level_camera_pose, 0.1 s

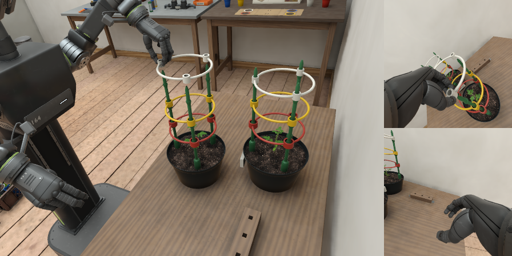R -309 434 354, 27 91 30, 77 -2 -64, 39, tips 12 13 105, 20 65 106, 5 65 105, -8 34 55, -18 32 50. L -124 292 697, 2 100 -1, -89 3 45, 12, tips 12 -27 104, 21 -52 105, 5 -51 105, -9 -36 47, -18 -36 43. Base. Camera 737, -7 62 78, 99 11 0
R423608338527591530577498436039t500500500i500500500m500500500r500500500l500500500 L469573424502600499411503545012t500500500i500500500m500500500r500500500l500500500 B500500500

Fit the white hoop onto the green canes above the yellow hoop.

Rr500500499 L469575424503600499412503547000t502488496i498508497m500505498
